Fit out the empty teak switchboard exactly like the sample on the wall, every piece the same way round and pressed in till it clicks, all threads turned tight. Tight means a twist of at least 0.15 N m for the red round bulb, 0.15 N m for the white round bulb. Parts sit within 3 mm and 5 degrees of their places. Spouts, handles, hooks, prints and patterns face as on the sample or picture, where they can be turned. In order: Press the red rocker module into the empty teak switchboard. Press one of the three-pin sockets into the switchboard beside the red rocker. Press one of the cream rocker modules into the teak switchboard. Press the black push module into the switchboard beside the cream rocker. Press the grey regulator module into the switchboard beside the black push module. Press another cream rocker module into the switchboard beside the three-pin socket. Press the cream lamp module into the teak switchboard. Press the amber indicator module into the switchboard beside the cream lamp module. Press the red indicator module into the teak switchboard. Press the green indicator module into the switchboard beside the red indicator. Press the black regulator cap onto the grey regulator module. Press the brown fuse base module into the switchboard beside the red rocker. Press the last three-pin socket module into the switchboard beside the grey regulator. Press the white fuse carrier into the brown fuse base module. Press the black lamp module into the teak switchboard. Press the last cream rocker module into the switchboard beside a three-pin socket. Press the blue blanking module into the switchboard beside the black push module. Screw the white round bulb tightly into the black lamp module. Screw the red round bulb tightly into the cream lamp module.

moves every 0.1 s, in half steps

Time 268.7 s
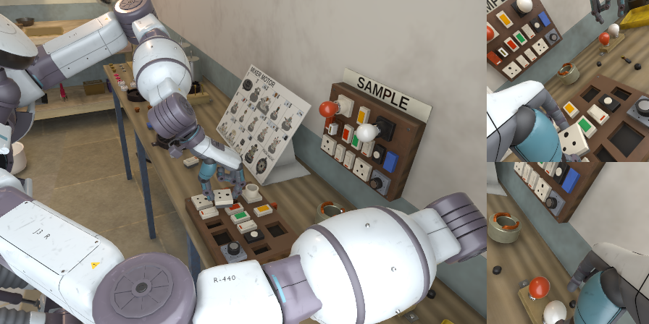C533 R595643374500600500554500584032t521521653i521594655m509554593e478600314 L492644429499600500403499475024t521473653i522411655m509445579e423557530

L507502376501456498500e575504352
L503516405501466498500e564552399
L503534438500478500500e555592446
L503544473500490500500e537590481
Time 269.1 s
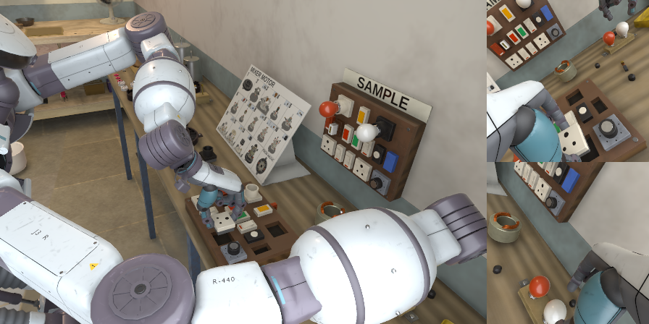C533 R594643373500600500554500584032t521521653i521594655m509554593e477599314 L493648412499600500411499455024t521473653i522411655m509445579e436566508

L501538492e520562494
L498522499e508532501
Le503516503
hold
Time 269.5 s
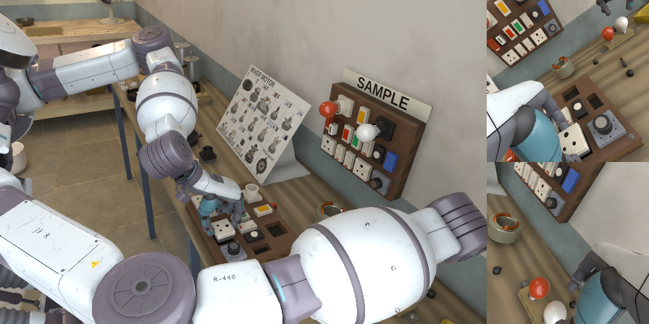C533 R594643374500600500554500584032t521521653i521594655m509554593e478599314 L493652411500600500411500455024t521473653i522411655m509445579e439574508

hold
L502500501
hold
L500500500500498500500
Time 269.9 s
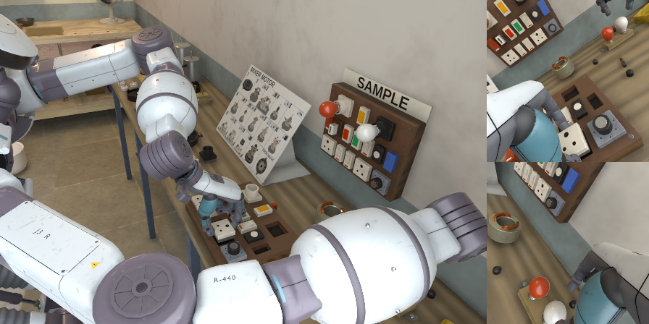C533 R595643374500600500554500584032t521521653i521594655m509554593e478600314 L493652411500600500411500455024t521473653i522411655m509445579e439575508

L499502502e502514505
L501506503500496500500e505526504
Re498504499 L501510503e506536507
L500514500e506538507
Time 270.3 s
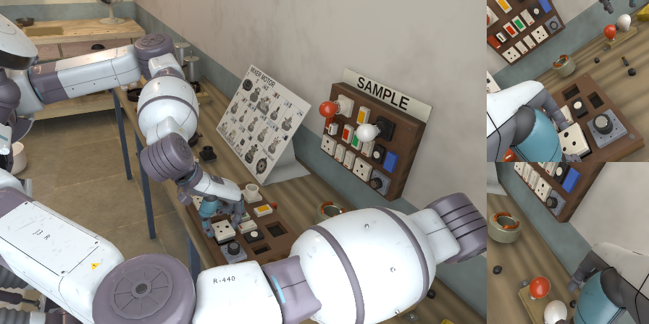C533 R594643374500600500554500584032t521521653i521594655m509554593e478600314 L493654412500600500412500453024t521473653i522411655m509445579e440579508

L500514500e505534504
L498516499e505538502
L500514500e504538506
L500512500t501491499i501509499e503530503
